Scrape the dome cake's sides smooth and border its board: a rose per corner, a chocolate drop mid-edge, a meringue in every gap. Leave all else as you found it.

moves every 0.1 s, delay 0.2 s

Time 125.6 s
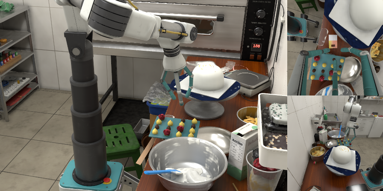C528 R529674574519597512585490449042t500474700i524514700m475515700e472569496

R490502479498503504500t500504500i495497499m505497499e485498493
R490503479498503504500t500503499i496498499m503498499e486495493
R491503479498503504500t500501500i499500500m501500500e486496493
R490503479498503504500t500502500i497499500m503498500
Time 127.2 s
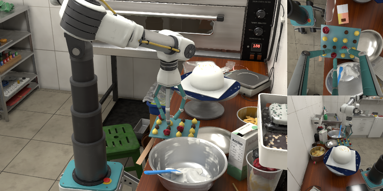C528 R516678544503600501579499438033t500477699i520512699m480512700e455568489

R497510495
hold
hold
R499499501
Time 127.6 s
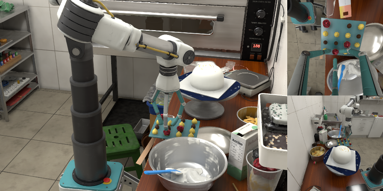C528 R515682540500600500578500437033t500477699i520512699m480512700e454569489

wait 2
R499504501
R499509501
R499514501
R499515501
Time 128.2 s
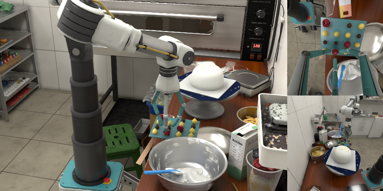C528 R515683540500600500578500437033t500477699i520512699m480512700e454569489

R500513501
R500509501
Re503498501
hold
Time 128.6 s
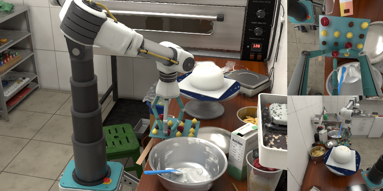C528 R515688540500600500578500437033t500477699i520512699m480512700e455571489

hold
hold
hold
Rt500502500i498499500m503498500
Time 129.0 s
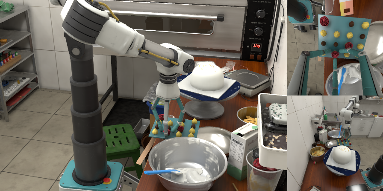C528 R515689540500600500578500437033t500477699i520512699m480512700e457570490

Rt500505500i496497500m505497500
hold
Rt500505500i496497500m505497500
Rt500505500i496498500m505497500
Rt500501499i499499499m502499499
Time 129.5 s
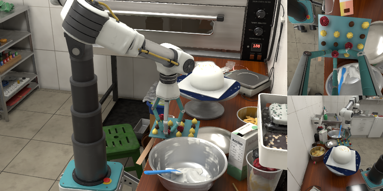C528 R515689540500600500578500437024t500481699i516509699m484509700e457570490

Rt500503499i496497499m505497498
Ri496497498
hold
R499498501500501500500
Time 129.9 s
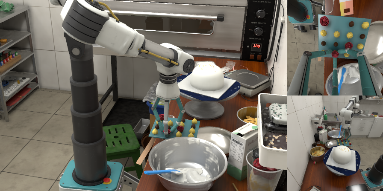C528 R515689540500600500578500437023t500482699i516509699m485509700e457570490

R499495501i496498499
R499484502
R500472504
R503457513
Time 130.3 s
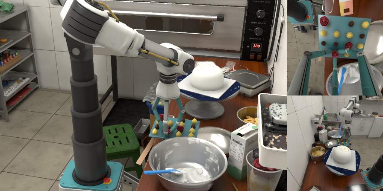C528 R515688540500600500577500437022t500482699i516509699m485508700e457570490

R508449525
R514451541499501500500
R519460554
R522468562499502501500e551491521
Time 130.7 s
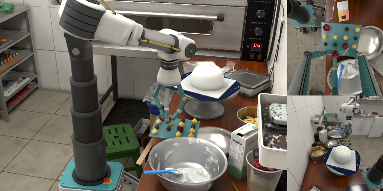C528 R516675544501600500577500437022t500482699i516509699m485508700e455567489

R523473565e555491527
R523474566500502500500e555491530
R523475566501502500500e553491535
R523475566
